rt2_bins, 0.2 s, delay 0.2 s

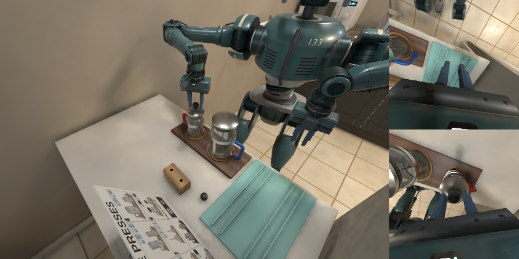R 356 -264 987, 0 0 -100, 34 -94 0, 36. L 348 141 1000, -1 0 -100, 4 100 0, 22. Base. Camera 873 79 1424, -60 -41 -68, -56 83 0

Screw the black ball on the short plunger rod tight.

0 128 128 128 128 128 219 171 128 128 128 128 128 128 204 128 128 128
